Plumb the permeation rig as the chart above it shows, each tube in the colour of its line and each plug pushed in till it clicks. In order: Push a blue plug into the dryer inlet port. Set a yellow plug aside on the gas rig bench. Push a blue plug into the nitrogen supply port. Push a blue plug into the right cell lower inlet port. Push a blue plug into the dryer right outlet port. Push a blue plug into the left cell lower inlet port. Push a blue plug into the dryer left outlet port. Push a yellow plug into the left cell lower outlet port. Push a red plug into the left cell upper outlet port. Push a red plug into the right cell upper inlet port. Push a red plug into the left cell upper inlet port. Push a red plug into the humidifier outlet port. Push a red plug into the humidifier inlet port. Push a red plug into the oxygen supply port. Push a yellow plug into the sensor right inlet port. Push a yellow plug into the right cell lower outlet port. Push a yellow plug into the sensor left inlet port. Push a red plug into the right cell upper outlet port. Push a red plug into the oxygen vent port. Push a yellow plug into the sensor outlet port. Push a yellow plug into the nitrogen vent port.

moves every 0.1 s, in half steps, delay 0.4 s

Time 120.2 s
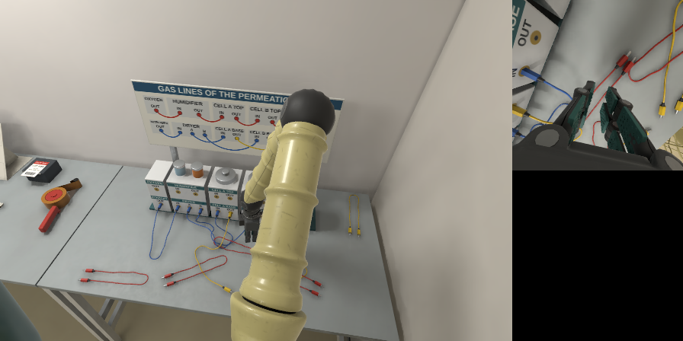C543 R505751417501600500503500400022e530581379

R502516497
R501508498
hold
R498500499
hold
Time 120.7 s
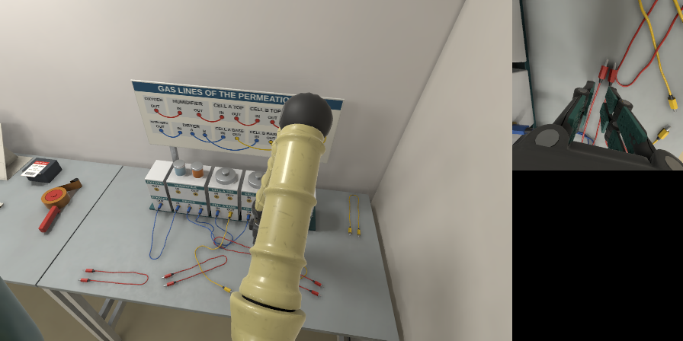C543 R514758413499600500468500405022e530585381

hold
hold
R498506503
R496516505
R494528508
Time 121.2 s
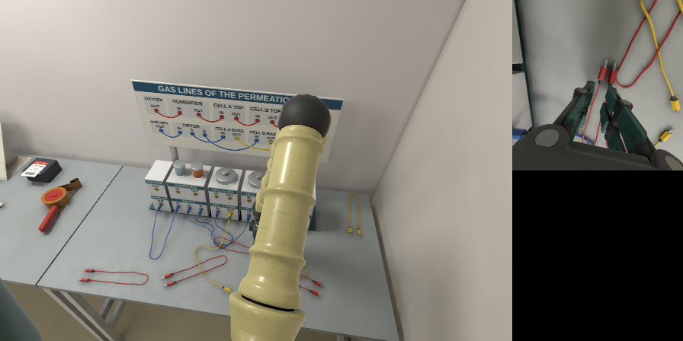C543 R514759413500600500468500405022e530586382

R493534510500498503500
R496532505
R499526502502498501500
R498518499
R497510500
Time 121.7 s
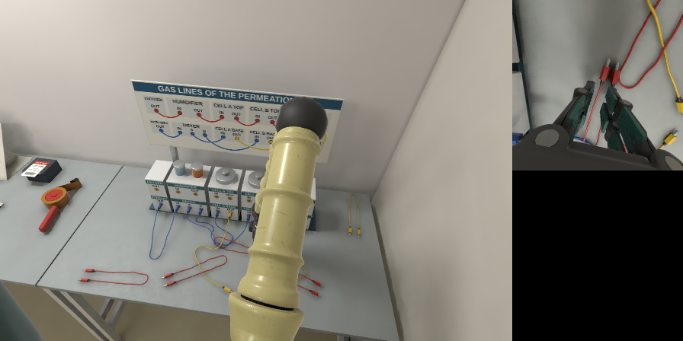C543 R514762414500600500468500405022e528589384

hold
hold
R501500498500500500478
hold
hold
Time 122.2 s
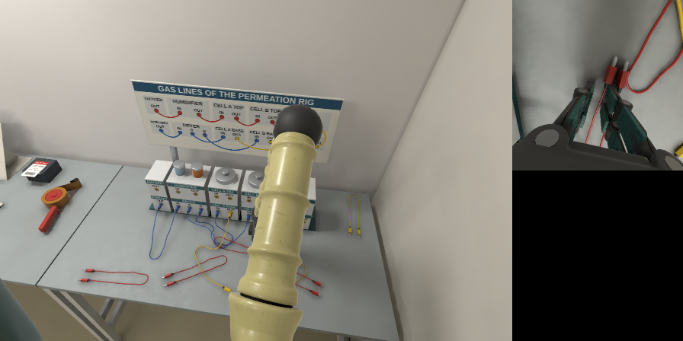C543 R513769415498600500469500405022e528595387

hold
R499498502
R500500510500500497500e504504501
R503500517e502506501
R502500511500500497500e499504502
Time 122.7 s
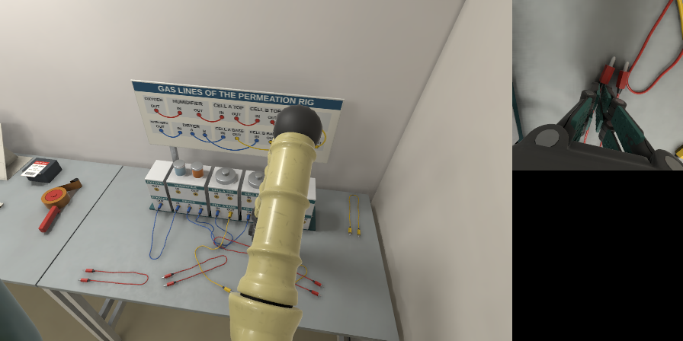C543 R513769415498600500469500405006e528595387

R500498503500500497518e497500500
R498498499500500500500e497500500
Re497498500
hold
hold
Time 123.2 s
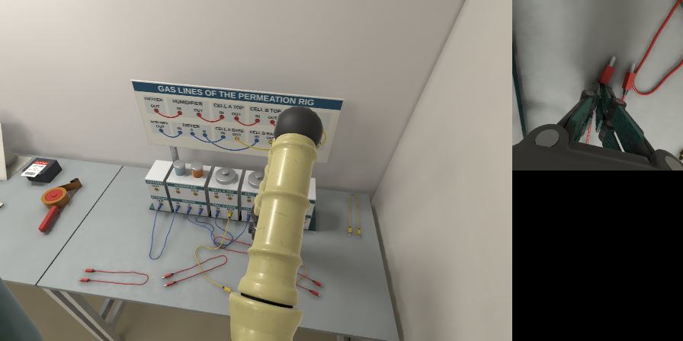C543 R514770417500600500469500405006e528596387

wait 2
R505502496
R512506494
R515506493
R515504493
R511504496
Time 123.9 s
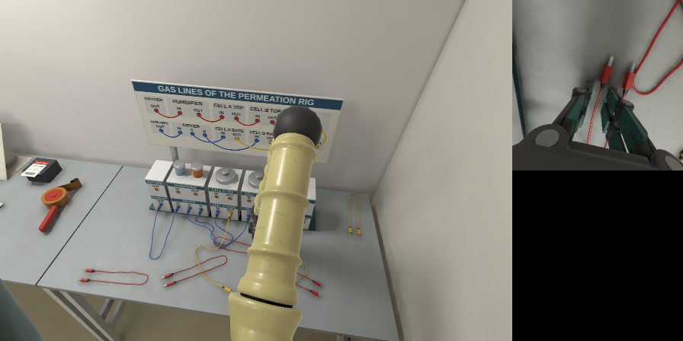C543 R513770417500600500469500405024e528596387

R505504496
hold
R502504497500500500490
R502504497500500500490
R501504498500500500481
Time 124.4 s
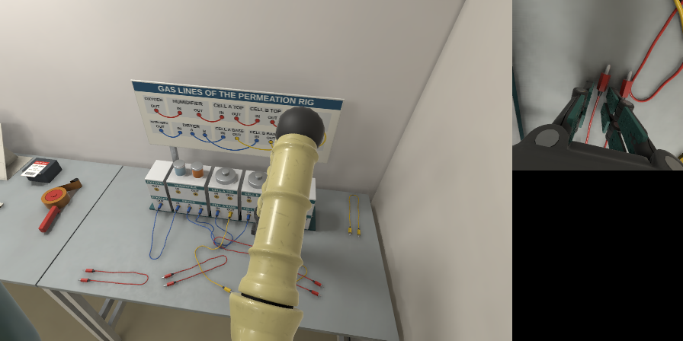C543 R516770416500600500469500405024e529596387

hold
hold
hold
R500492500
R500478500e513484489
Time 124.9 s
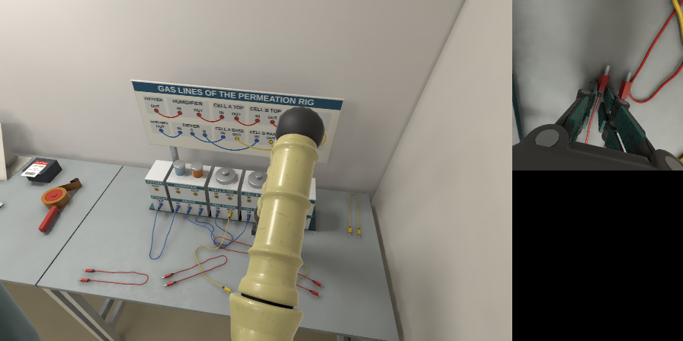C543 R517770416500600500469500405014e529596387

R497458500500498500500e520466480
R493440500500494500500e520454473
R479430505500482500500e517448470
R466432505500468500500e517454470
R454442511498452499500e518468476
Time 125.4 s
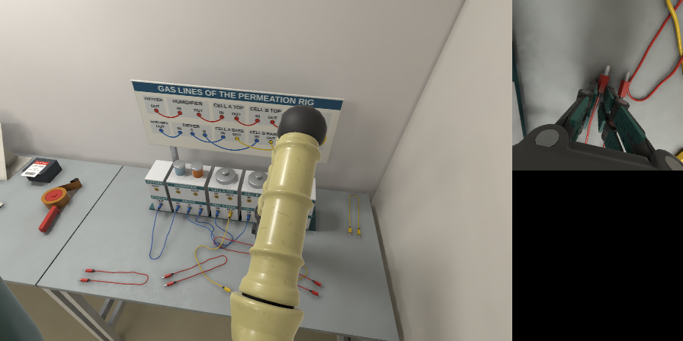C543 R517768416500600500469500405013e530594386

R446454512498440499500e519484484
R439460515500432500500e520492490
R438462517502430501500e526500492
R438462517500428500500e528504493
R441462516500428500500e525508496
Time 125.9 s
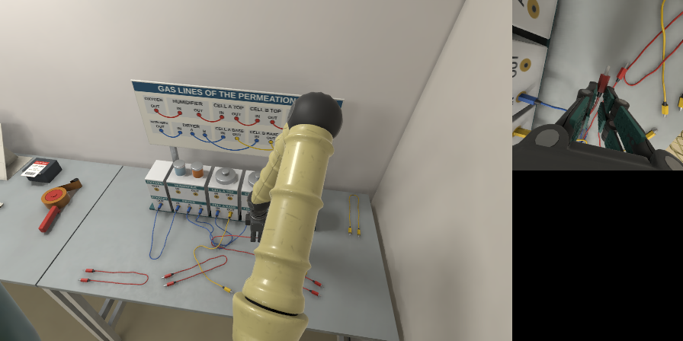C543 R509751418500600500499500400013e535583378

R444462518500430500500e524510498
R446462520500430500500e521512498
R447464521502430501500e517514500
R451466523502432501500e515516503
R459472529500440500500
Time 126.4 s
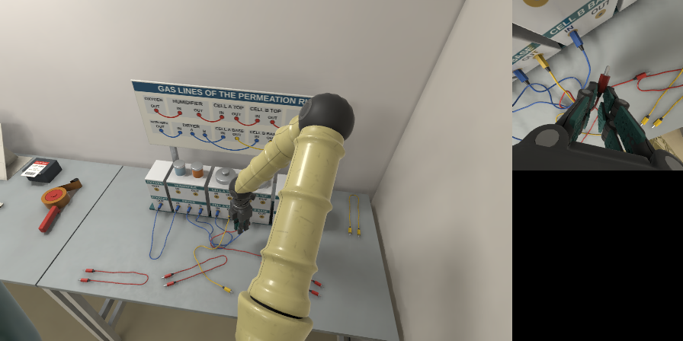C543 R492740423501600500562499422013e540582376

R468480536500452500500
R482490539500470500500
R491498536500482500500
R497502528e507520508
R500502517502498501500e506514505
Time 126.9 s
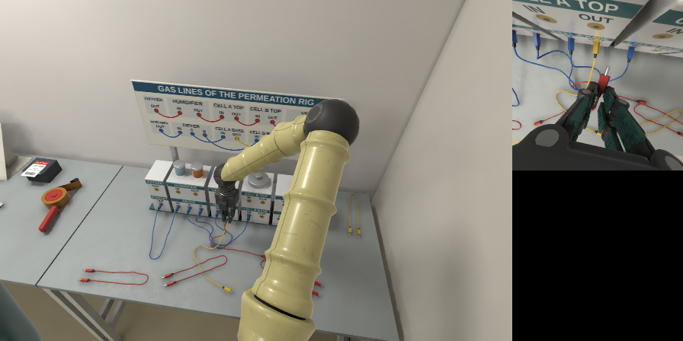C543 R480731430501600500596499473013e544586377

R502502507
hold
hold
hold
hold
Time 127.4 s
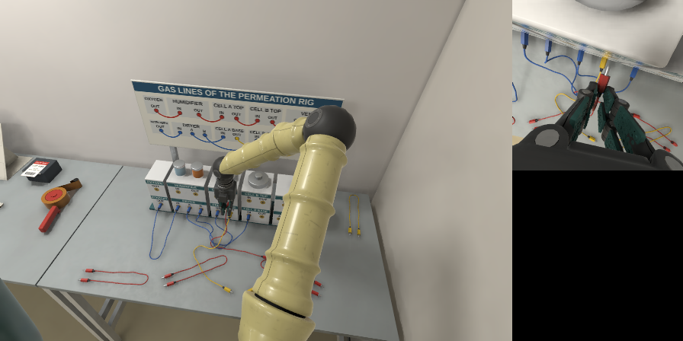C543 R478731438500600500599500484013e544591379

R500498507493500500500
R499494514486498502500
R499496519
R503500517
R503500517
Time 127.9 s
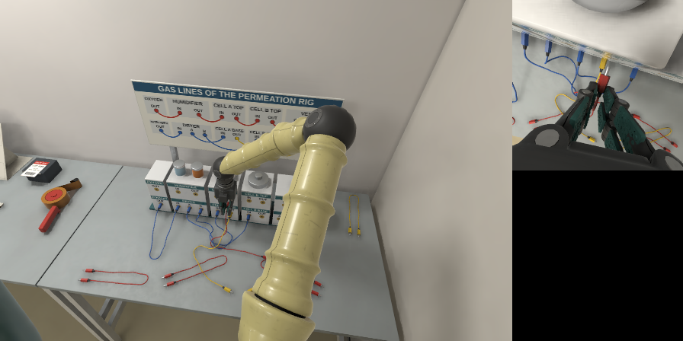C543 R478731438500600500599500485013e544591379

R501498518503500500500
R502498521
R502498521
R503498517
hold
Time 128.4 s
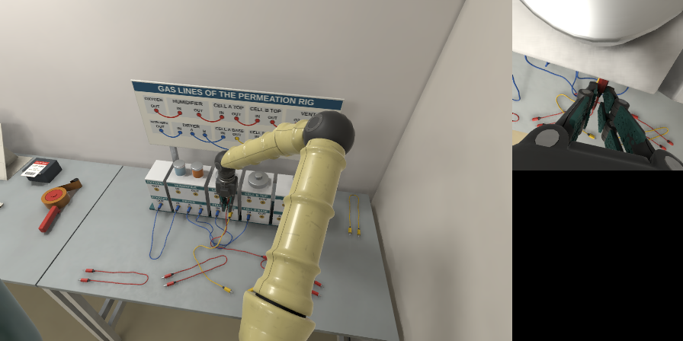C543 R479731442499600493599500485013e545595381

R499498504503500500500
R498498499
R500498497
R500496497500500500500
hold
hold
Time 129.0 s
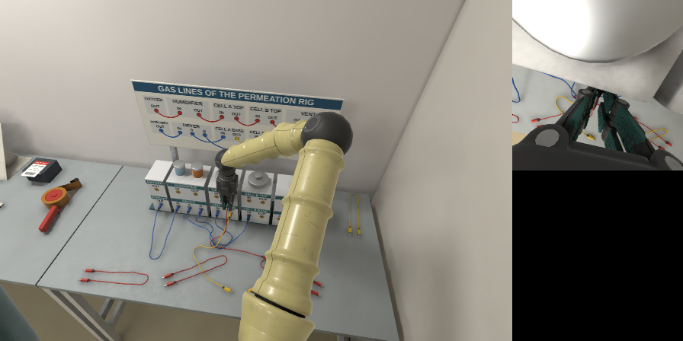C543 R479731444499600493599500486013e545596382

R498498496500500500514
R498498496500500500508
hold
R500498500
R500498500
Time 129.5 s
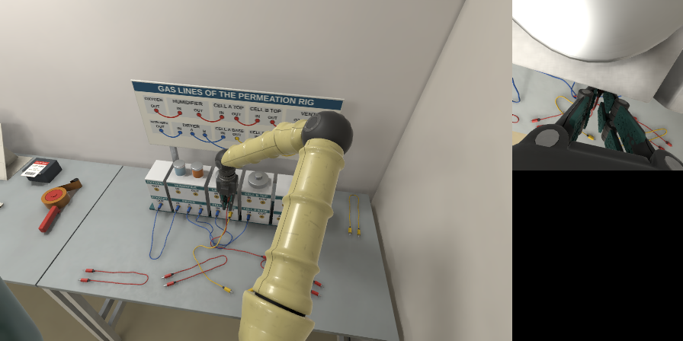C543 R479731444499600493599500486013e545596382

R499492492
R496486482e510488490
R499476467501508498500e515478483
R504470454501516498500
R514470443502530501500
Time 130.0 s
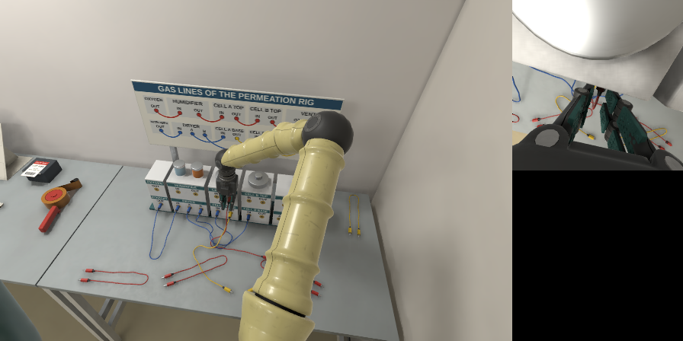C543 R479731444499600493599500486021e545596382

R525476436502546501500
R533484435501560498500e517446460
R541490438500568497500e511448461
R544492440500572497500e501444461
R545492442501572498500e491440461
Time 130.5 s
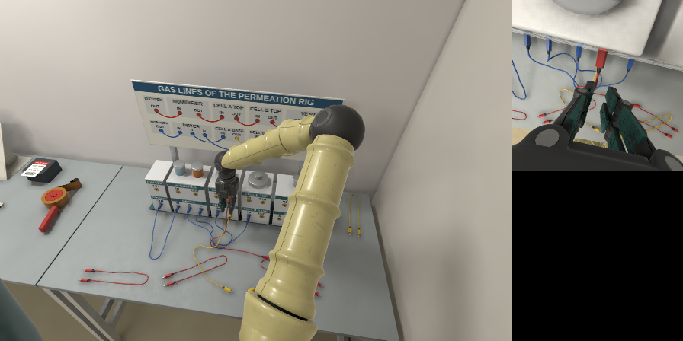C543 R480725434498600495596500473021e549588376

R549496444501574498500e483442465
R550504450500572497500e473450473
R553522462498572496500e461466489
R556542474498572496500e452482507
R557560487500568497500e448502526
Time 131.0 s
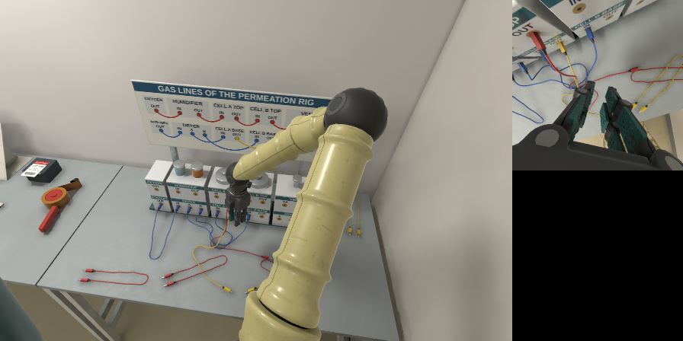C543 R491722417497600498561500421021e550572365

R554572495500560497500e452522539
R542572496500548497500
R528566499500532497500
R516556499500516500500
R504550498
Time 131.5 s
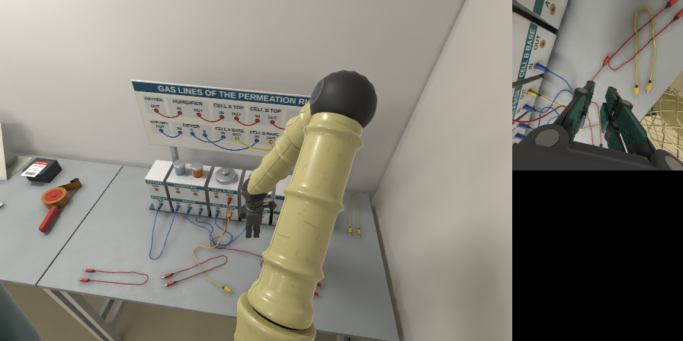C543 R506730408499600500497500400021e540565364

R501548498
R497548500501500498500e475536531
R498542499e480534527
R500536500e482528521
R500524500e487520515
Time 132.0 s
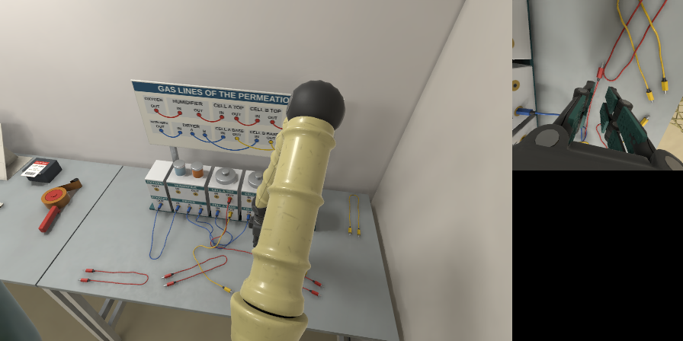C543 R514747407500600500471499404021e532575375

R498514499e491512508
R498504499e495504504
Re497502500
hold
hold
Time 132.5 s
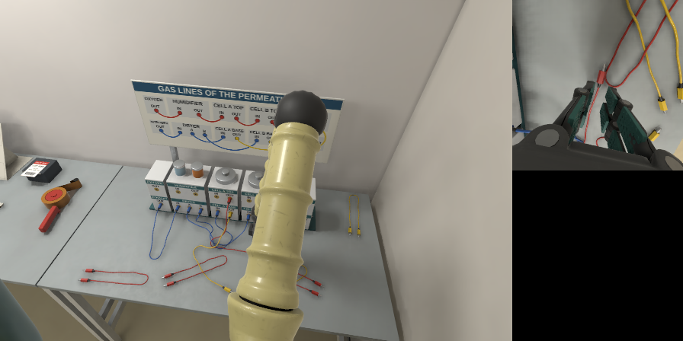C543 R514758407500600500471500404021e527583381

R500500500
hold
hold
hold
R498510499500498500500
R498522499500496500500
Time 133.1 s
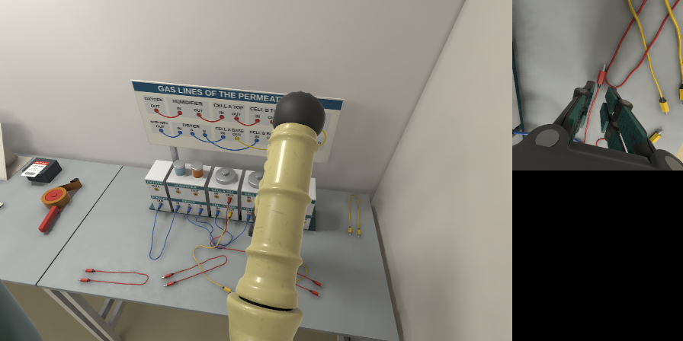C543 R514759407500600500471500404021e526584382

R498536499500494500500
R497540500500494500500
R498532499500496500500
R499518502
R503508510
R505500521
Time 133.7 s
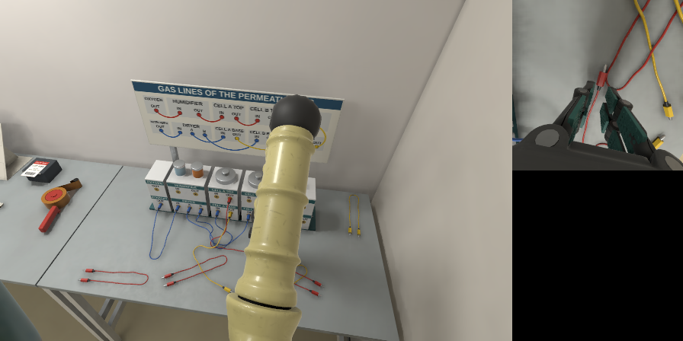C543 R514764407500600500474500404021e524588384

R505498516
hold
hold
R498498499500500500495
hold
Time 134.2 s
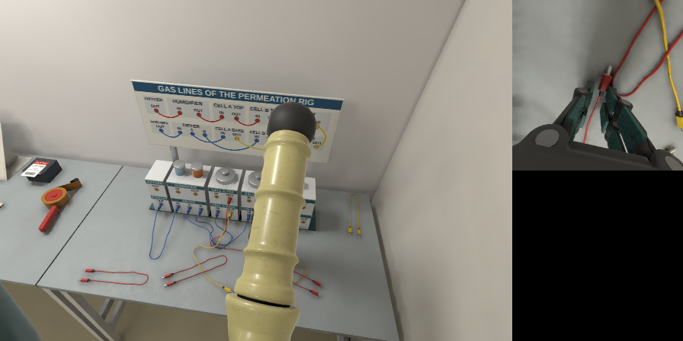C543 R514769409500600500475500403021e525593387

hold
hold
R498502499
R498508499
R498512499
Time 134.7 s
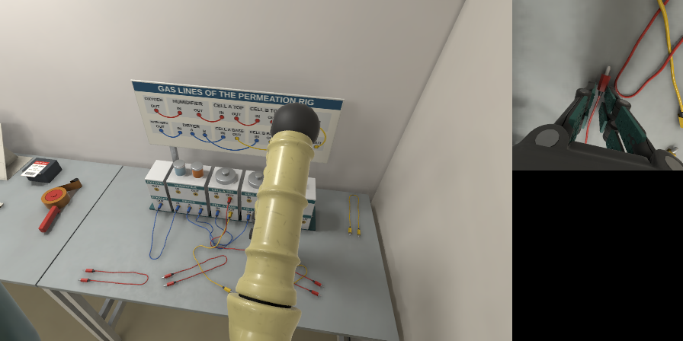C543 R514769410500600500475500403016e526593386

R498510499
hold
R500504500500500500492
R500504500500500500492
R500504500502500501493
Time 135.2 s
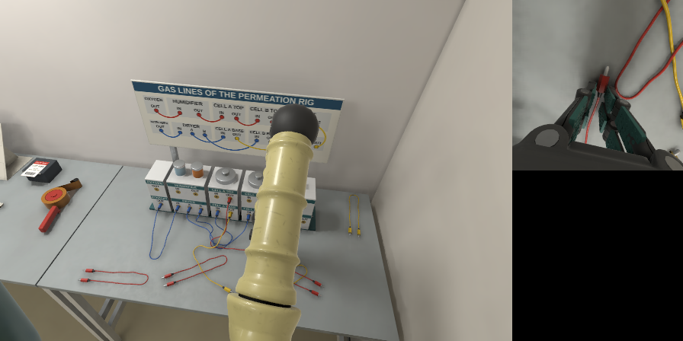C543 R514770410500600500475500403017e526595387

R500502500502500501493
R500502500499500502493
hold
hold
R499492502
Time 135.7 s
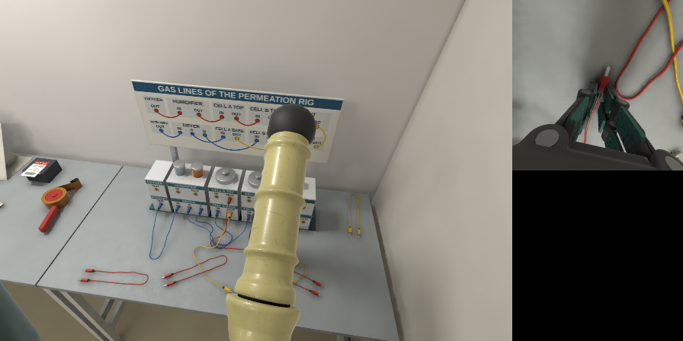C543 R514770410500600500475500403013e524595387

R497480500
R498458499
R500436497e523448469
R500416497e536434457
R498408499500498500500e542430449
